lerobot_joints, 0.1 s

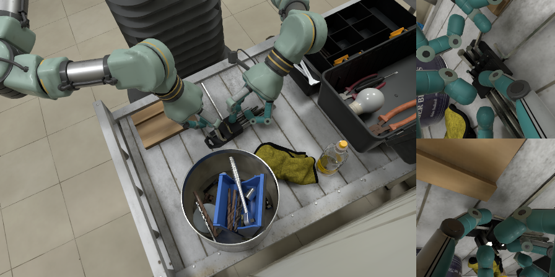R joints 71 32 -83 101 -133 86 133, 514 -75 23, 13 26 -96, -3 96 26, 9, tips 0 0 147, 16 9 108, -16 9 108. L joints 39 15 -30 87 -139 96 168, 546 -5 36, 10 -76 -64, -93 16 -34, 10, tips 0 -1 146, 16 -10 108, -16 -10 109. Torso joints 206. Base. Camera 858 -147 643, -43 9 -90, 44 89 -12
{"right_j1.pos": 71.2, "right_j2.pos": 31.9, "right_j3.pos": -83.2, "right_j4.pos": 101.0, "right_j5.pos": -133.1, "right_j6.pos": 86.4, "right_j7.pos": 132.7, "right_grip.pos": 7, "right_thumb_x.pos": 0.0, "right_thumb_y.pos": -0.4, "right_thumb_z.pos": 146.7, "right_index_x.pos": 16.3, "right_index_y.pos": 9.2, "right_index_z.pos": 108.4, "right_middle_x.pos": -16.4, "right_middle_y.pos": 9.3, "right_middle_z.pos": 108.3, "left_j1.pos": 38.8, "left_j2.pos": 14.9, "left_j3.pos": -29.9, "left_j4.pos": 87.1, "left_j5.pos": -139.5, "left_j6.pos": 95.6, "left_j7.pos": 168.4, "left_grip.pos": 7, "left_thumb_x.pos": 0.0, "left_thumb_y.pos": -0.8, "left_thumb_z.pos": 145.7, "left_index_x.pos": 16.4, "left_index_y.pos": -9.6, "left_index_z.pos": 108.5, "left_middle_x.pos": -16.3, "left_middle_y.pos": -9.5, "left_middle_z.pos": 108.6, "t1.pos": 206.3, "forward.pos": 0.0, "left.pos": 0.0, "turn_left.pos": 0.0}

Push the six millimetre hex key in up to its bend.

{"right_j1.pos": 72.0, "right_j2.pos": 31.6, "right_j3.pos": -82.9, "right_j4.pos": 100.2, "right_j5.pos": -132.4, "right_j6.pos": 86.9, "right_j7.pos": 131.9, "right_grip.pos": 7, "right_thumb_x.pos": 0.0, "right_thumb_y.pos": -1.0, "right_thumb_z.pos": 147.1, "right_index_x.pos": 16.4, "right_index_y.pos": 9.3, "right_index_z.pos": 108.3, "right_middle_x.pos": -16.8, "right_middle_y.pos": 9.3, "right_middle_z.pos": 109.0, "left_j1.pos": 38.4, "left_j2.pos": 14.8, "left_j3.pos": -30.5, "left_j4.pos": 86.3, "left_j5.pos": -139.8, "left_j6.pos": 95.6, "left_j7.pos": 168.2, "left_grip.pos": 18, "left_thumb_x.pos": 0.0, "left_thumb_y.pos": 24.3, "left_thumb_z.pos": 154.9, "left_index_x.pos": 16.5, "left_index_y.pos": -10.3, "left_index_z.pos": 108.3, "left_middle_x.pos": -16.2, "left_middle_y.pos": -9.5, "left_middle_z.pos": 108.6, "t1.pos": 206.0, "forward.pos": 0.0, "left.pos": -0.1, "turn_left.pos": 0.0}
